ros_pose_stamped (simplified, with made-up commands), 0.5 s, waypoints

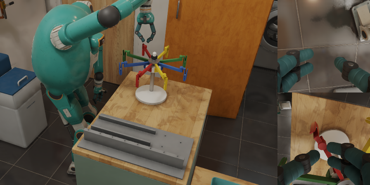R 443 -120 1162, 8 -13 -99, 100 -3 8, 9, tips 0 -14 143, 12 12 145, -12 12 144. L 67 331 372, -7 -6 -100, -36 -93 9, 30, tips 0 24 146, 12 -23 147, -12 -23 147. Base. Camera 483 -1542 1829, -4 81 -58, 100 8 5
right_pose: {position: {x: 0.4430, y: -0.1199, z: 1.1618}, orientation: {x: 0.718, y: 0.692, z: -0.016, w: 0.074}}
right_gripper: {position: 0.0095}
right_thumb: {thumb_x: 0.0000, thumb_y: -0.0141, thumb_z: 0.1431}
right_index: {index_x: 0.0115, index_y: 0.0124, index_z: 0.1445}
right_middle: {middle_x: -0.0115, middle_y: 0.0125, middle_z: 0.1444}
left_pose: {position: {x: 0.0666, y: 0.3311, z: 0.3721}, orientation: {x: 0.982, y: -0.185, z: -0.030, w: 0.038}}
left_gripper: {position: 0.0297}
left_thumb: {thumb_x: 0.0000, thumb_y: 0.0240, thumb_z: 0.1458}
left_index: {index_x: 0.0115, index_y: -0.0227, index_z: 0.1467}
left_middle: {middle_x: -0.0115, middle_y: -0.0227, middle_z: 0.1467}
base: {forward: 0.0000, left: 0.0000, turn_left: 0.000}

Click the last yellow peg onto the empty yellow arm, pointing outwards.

right_pose: {position: {x: 0.4423, y: -0.1187, z: 1.1322}, orientation: {x: 0.716, y: 0.694, z: -0.010, w: 0.074}}
right_gripper: {position: 0.0100}
right_thumb: {thumb_x: 0.0000, thumb_y: -0.0147, thumb_z: 0.1453}
right_index: {index_x: 0.0115, index_y: 0.0121, index_z: 0.1465}
right_middle: {middle_x: -0.0115, middle_y: 0.0131, middle_z: 0.1463}
left_pose: {position: {x: 0.0666, y: 0.3313, z: 0.3721}, orientation: {x: 0.982, y: -0.185, z: -0.030, w: 0.037}}
left_gripper: {position: 0.0305}
left_index: {index_x: 0.0115, index_y: -0.0226, index_z: 0.1470}
left_middle: {middle_x: -0.0115, middle_y: -0.0226, middle_z: 0.1470}
base: {forward: 0.0000, left: -0.0002, turn_left: 0.000}
